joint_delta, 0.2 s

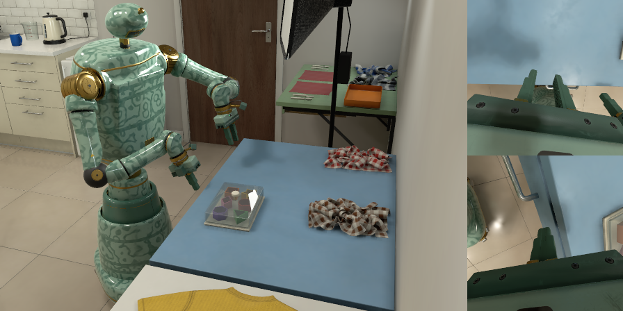R joints 26 19 -53 116 47 -108 -7, 415 -53 779, 39 17 -91, 91 12 41, 0. L joints 64 37 -64 120 98 -130 117, 460 160 905, 26 5 -96, 2 -100 -5, 30. Torso joints 301. Base. Camera 1338 -1299 1638, -47 78 -43, 86 51 -2

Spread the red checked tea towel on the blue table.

R496462549528577367597515 L501500499501501499502500 B500500500
